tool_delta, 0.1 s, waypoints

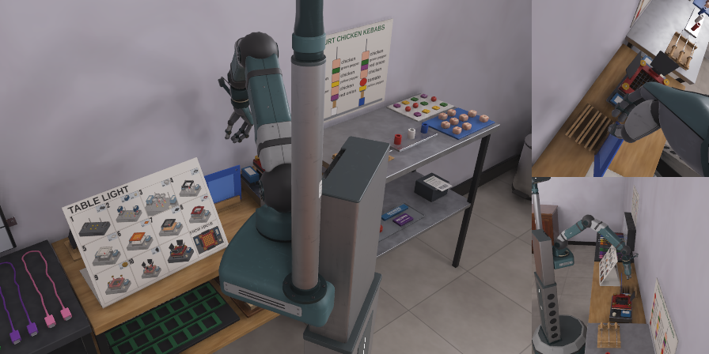R -143 796 1496, -56 81 -16, 70 57 43, 14, tips 15 33 124, 24 61 125, 7 62 125. Base. Camera 1033, -2 54 84, 100 3 0

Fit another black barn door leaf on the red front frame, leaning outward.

R502468522495499504499t500501500i500499500m500500500 B500500499
